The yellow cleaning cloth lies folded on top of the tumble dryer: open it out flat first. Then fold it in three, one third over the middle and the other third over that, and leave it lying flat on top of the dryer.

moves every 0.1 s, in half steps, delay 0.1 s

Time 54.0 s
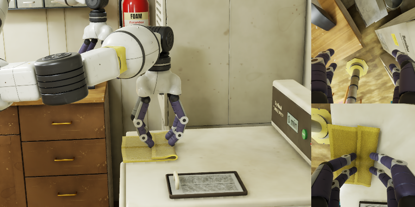C515 R499642670500600500599500515049t529464734i529538735m471538735r471461735e438569569 L431620857500600500588500452202t529617735i529383734m471383734r471617734e323505894

R448476499499504502500m500499499r500502499
R427488496499506502500i500497500m500497499r500504499
R419498495499506502500
R417502495501506503500r500502500
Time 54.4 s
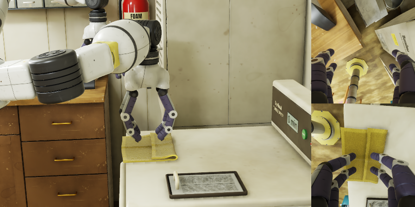C515 R487638669500600500599500511050t529463734i529538735m471539734r471461734e436567565 L431620857500600500588500452202t529617735i529383734m471383734r471617734e323506894

R421502496501506503500e484494471
R427500496501506504500
R439500498500506506500
R450502498
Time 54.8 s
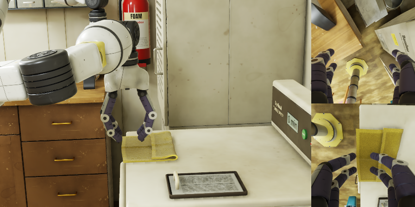C515 R471638669501600500600499507050t529463734i529538735m471538734r471462734e432566558 L431620857500600500588500452202t529617735i529383734m471383734r471617734e323506894

R467502497501502504500
R482500498
hold
R502500501499500504500
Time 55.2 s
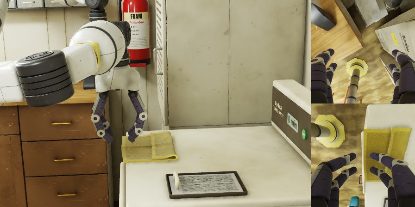C515 R465638668500600500600500505050t529463734i529538735m471538734r471462734e431566556 L431620857500600500588500452202t529617735i529383734m471383734r471617734e323506894

hold
hold
R499518497501500485500
R499534496501500473500
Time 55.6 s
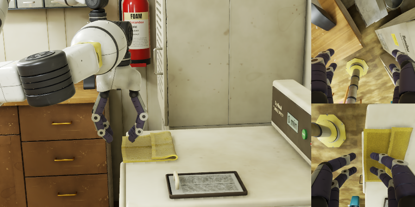C515 R466638668499600500600501505050t529463734i529538735m471538734r471462734e431566557 L431620857500600500588500452202t529617735i529383734m471383734r471617734e323505894

R496542494501498479500
R499536497
R501526498
R500512500
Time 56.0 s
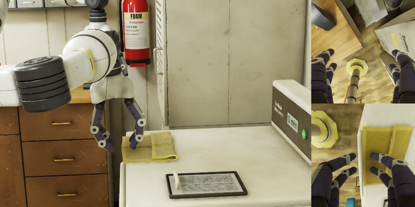C515 R466646668511599500599489506050t529463734i529538735m471538734r471462734e429569553 L431620857500600500588500452202t529617735i529383734m471383734r471617734e323506894

R492502499
R488502498501502498500
R490500499500500494500
R494498498501500485500m500499501e491488489
